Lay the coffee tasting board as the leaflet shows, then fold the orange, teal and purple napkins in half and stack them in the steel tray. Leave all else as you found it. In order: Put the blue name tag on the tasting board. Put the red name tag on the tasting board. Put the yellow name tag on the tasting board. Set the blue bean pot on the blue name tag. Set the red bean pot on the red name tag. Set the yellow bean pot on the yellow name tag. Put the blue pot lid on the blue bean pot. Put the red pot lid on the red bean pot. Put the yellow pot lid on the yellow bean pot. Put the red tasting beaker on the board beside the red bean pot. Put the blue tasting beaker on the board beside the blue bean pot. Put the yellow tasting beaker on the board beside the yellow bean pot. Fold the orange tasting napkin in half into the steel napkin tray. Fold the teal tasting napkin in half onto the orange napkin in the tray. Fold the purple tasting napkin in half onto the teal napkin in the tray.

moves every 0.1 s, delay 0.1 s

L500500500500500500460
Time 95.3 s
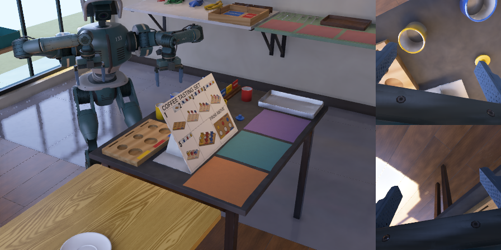C528 R382698740501600500592499539110e309656741 L474708758500600499592501539110e507664826

R496500500 L504500502500502500460
R490500500500501500500 L511501506500504500460
R483500501500502500500 L520502511500507500460
R477499502500503500500 L527502514500510500460
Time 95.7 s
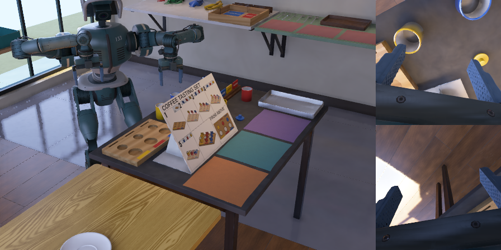C528 R379699740501600500593499538110e307657742 L477708760500600499594501535083e508664827

R471499502500504500500 L533502517500513500461
R467500501500504500500 L538503520500515500500
R465500502500504501500 L541504521500516500500
R464500502501504501500 L542504522501516500500e507506530
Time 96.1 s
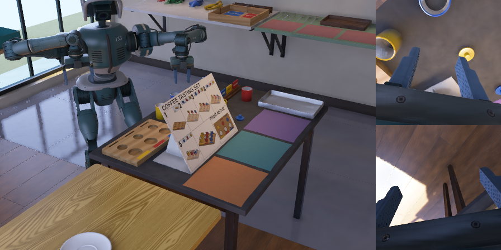C528 R366699741501600499595499533110e296660746 L492709767500600499599501516047e512668838

R463499502501504500500 L542503522501516500500e505504527
R463500502500505500500 L542502522500516500500
R464500502500505501500 L542503522500516499500
R464500501500504501500 L542504521500516499500
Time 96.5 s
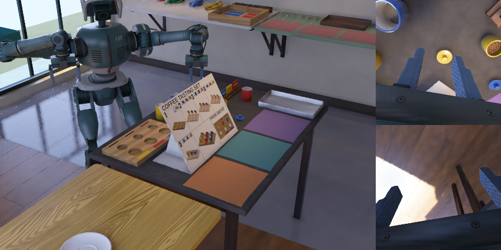C528 R351699742501600500597499526110e282665754 L510710777499600499600501492040e515671850

R464499501500504500500 L542504521500516500500
R464499502500504500500 L542503522500516500500
R464499502501504501500 L541503522500516499500
R465500501501504501500 L540503521501516499500
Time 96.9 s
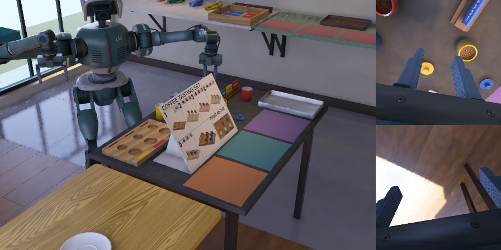C528 R335698743501600500598499520110e271671764 L528712786499600499595500469040e515674858

R472500501500504501500 L532503516501513500500
R483500501 L520502510500508500500
R490500500 L511501505500504499500
R492500500500501501500 L509500504500503499500
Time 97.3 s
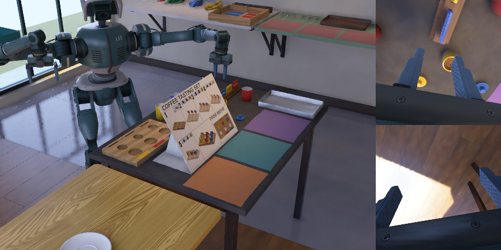C528 R325698743500600500599500516110e265676772 L540713792500600500589500454040e515675861

R491500500500502501500e497502506 L509500504500503500500
R492500500e497502506 L509501505500503500500
R494500500500501500500e498502505 L509501505500504500500
R496499500e499502503 L509501505500504500500
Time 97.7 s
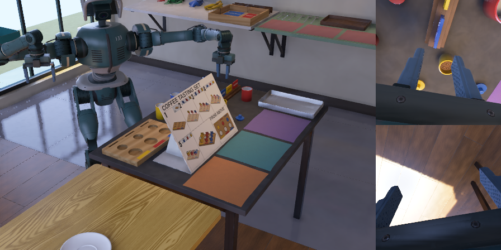C528 R322698743499600500599501514110e264677774 L544713794500600500587500450040e515675862

R498499500e500501501 L506500503
Re500500500
Re500499500
Re500499500
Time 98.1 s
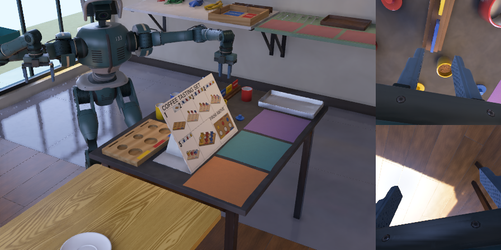C528 R321698743499600500599501514110e264677775 L546713795500600500585500447040e515675862

Re500500500
hold
hold
L499507500500500500484
L499514501
